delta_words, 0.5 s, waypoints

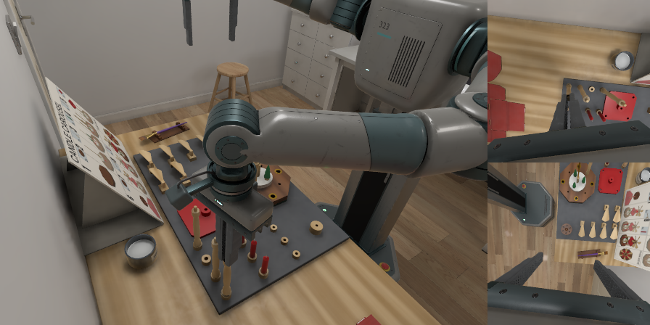R -83 278 952, 0 100 0, -88 0 -47, 128. L -1 468 320, 0 100 -1, -73 1 68, 6. Base. Camera 622, 4 62 78, 100 -6 0

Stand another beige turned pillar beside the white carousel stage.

R right 0 L right 11 up 63 away 25 tipaway 0 close 6 B500500500
